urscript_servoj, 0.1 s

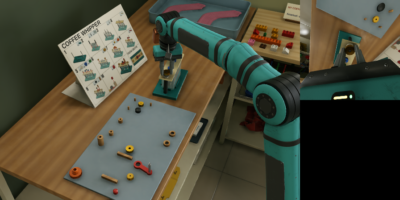R joints 54 15 85 0 80 19, 497 -606 131, 1 0 -100, 96 29 1, 28. Camera 458 527 980, 7 -74 -67, -99 -10 1
servoj([0.9482, 0.2558, 1.4799, 0.0049, 1.3988, 0.3232])
rq_move(190)

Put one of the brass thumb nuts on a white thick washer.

servoj([0.9456, 0.2530, 1.4848, 0.0023, 1.3962, 0.8936])
rq_move(255)
